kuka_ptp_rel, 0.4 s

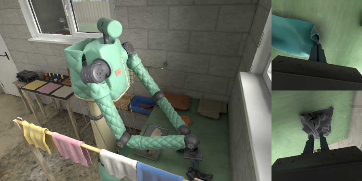R joints 18 5 -3 94 1 -98 -88, 806 -274 936, 24 -6 -97, 97 2 24, 19. L joints 32 8 -56 83 27 -98 48, 695 -93 849, 0 7 -100, -9 -99 -7, 3. Torso joints 944. Base. Camera 765 -1029 1974, -37 77 -53, 92 40 -6

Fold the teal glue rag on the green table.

L: PTP_REL {A1 -0.60, A2 3.00, A3 1.99, A4 5.57, A5 0.99, A6 -0.29, A7 -0.34}
L: GRIP(3.7)
